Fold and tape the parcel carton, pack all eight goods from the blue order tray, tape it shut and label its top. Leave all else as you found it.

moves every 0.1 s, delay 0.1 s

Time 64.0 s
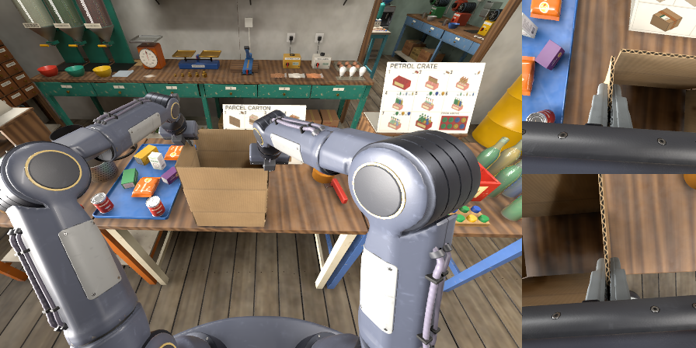C545 R503624379499592539600501501003e536543289 L432620408500587549600500500003e417558303 E500545

L501499498
hold
R500500499500499500537 L501499498499500500537
R501500498499500500500 L502500498
hold
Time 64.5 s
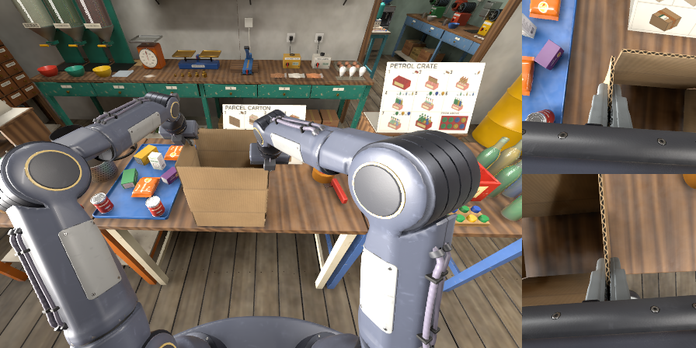C545 R503624379499592539600500501003e536543289 L432620408500587549600500500003e417558303 E500545

hold
hold
hold
hold
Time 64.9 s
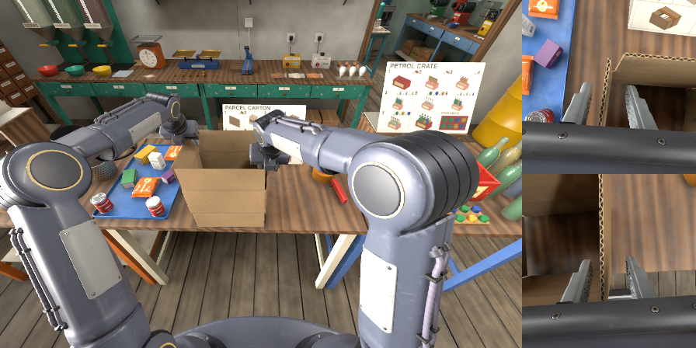C545 R503624378499592538600500500040e536543289 L432621408500588548600500500040e417558303 E500545

R501496499 L500496499
R501491499 L500491499
R500480499 L501480499
R500468499 L501468498
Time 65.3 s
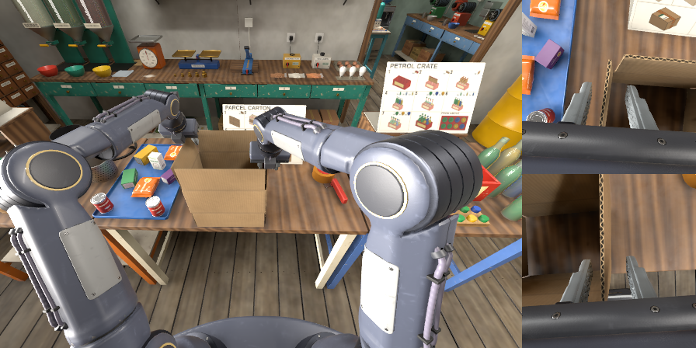C545 R503621378499592538600500500040e537543289 L432618408500588548600500500040e417558303 E500545

R502466501498499503500 L498468495497501497500
R504471505494498509460 L494479489492502491460
R508481513491498513500 L490492485489503487500
R512490519490498514500 L487497482488503486500
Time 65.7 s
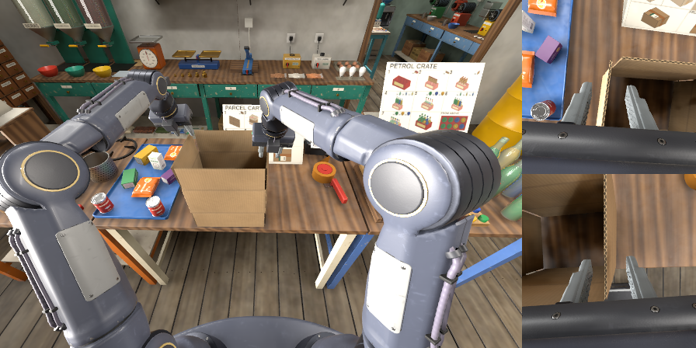C545 R503608380491594533600509502040e540542289 L430607405509591541600491498040e417558303 E500545

R514497522491498514500 L486500480488503486500
R515500522491498514500 L487503479488504486500
R514505520491498514500 L489509481488504486500
R511513517492498514500 L494515485488503486500
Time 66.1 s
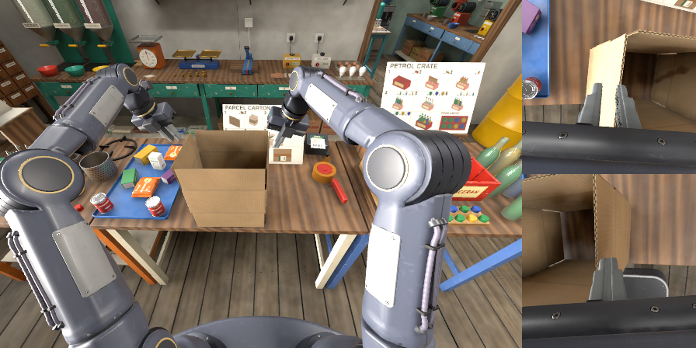C545 R509607390471594519596529502000e547549301 L424608397529592524596471497009e411563305 E500545

R507521511491497514500 L498520489487503486500
R502526503491497514500 L502522493488504486500
R500521498494499511500 L502518496491503490500
R500509497497500505500 L502508497496501496500
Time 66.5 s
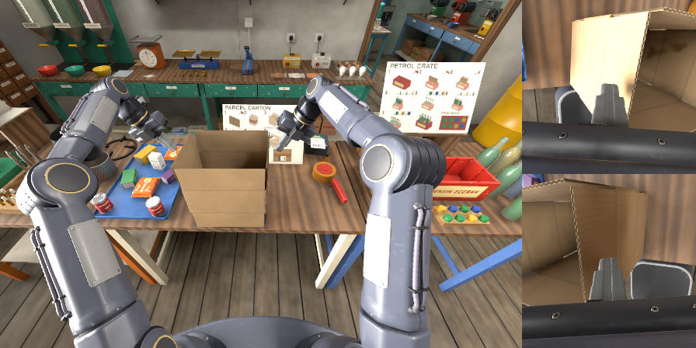C545 R511617394452588505588548500000e553559312 L423617394549587506587451499000e407574311 E500545

hold
hold
L501500499500500500500
hold
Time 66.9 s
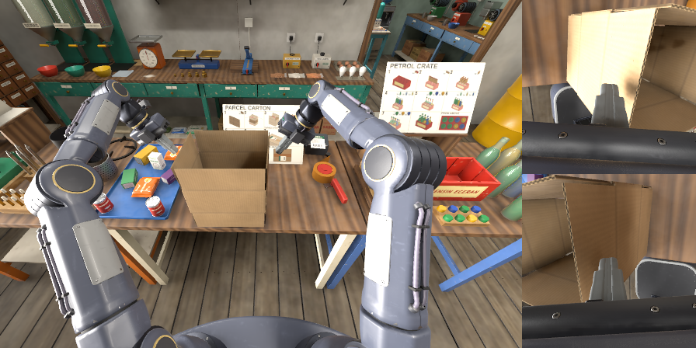C545 R511618393450587504587550500000e554560314 L423618393550586505587450500000e407576313 E500545

R499500498 L502499499
R492499496501501500500 L507498498500501500500
R483499494 L514499498500502500500
R474499495500501500500 L524499498
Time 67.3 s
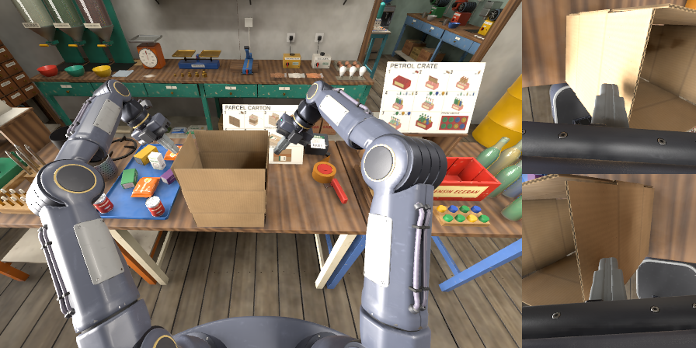C545 R508618393450587505587550499000e554560313 L425618393550586504586450499000e407576314 E500545

R469501498 L531500499
R467506500500500498500 L534505498500500502500
R470509499500500497500 L531509498500500504500
R481507498500500498500 L520506498
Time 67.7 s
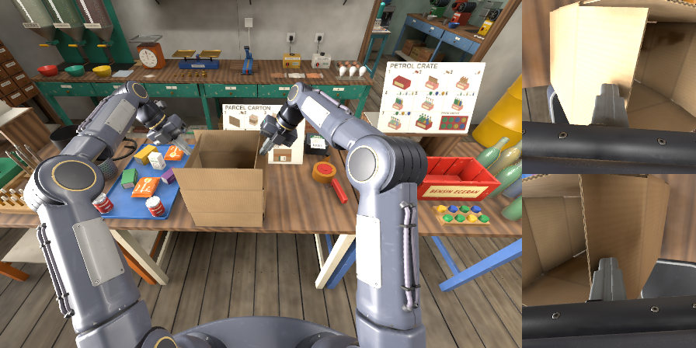C545 R496619393452588505588548498000e547560314 L437620393548587503588452498000e410573313 E500545

hold
hold
R497501498500500500500 L504500499501500500500
R489510498500499497500 L513510498501500503500
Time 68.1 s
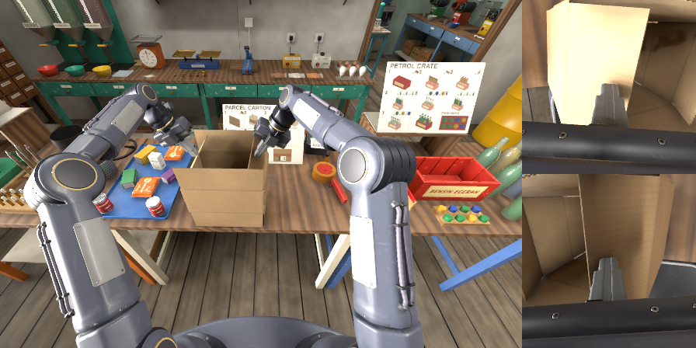C545 R493621392454589505589546498000e544561314 L440621393547588503588453498000e411571312 E500545

R481521498500499493500 L521521498500500507500
R483530499500500490500 L518529499500500510500
R490534499499500488500 L510532500500500511500e508502506
R498533499499500487500 L502532499500499513500e507503506
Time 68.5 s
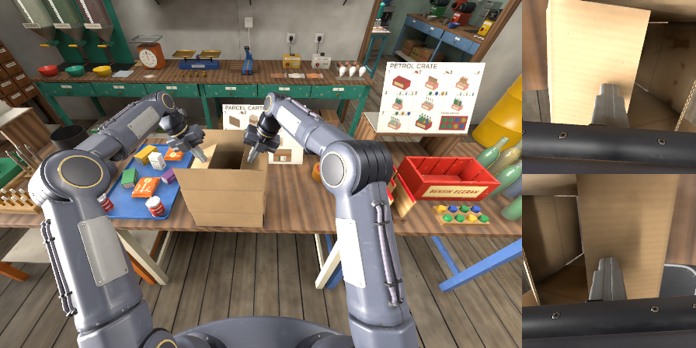C545 R487627393462592505592539498000e537564316 L446628393539592504592461498000e414570313 E500545

R505530499500500486500 L496529499500499514500e509501505
R510528499500500486500 L492529498500500514500
R512527500500500486500 L490526499500500514500
R515523499500500484500 L486523499500500515500
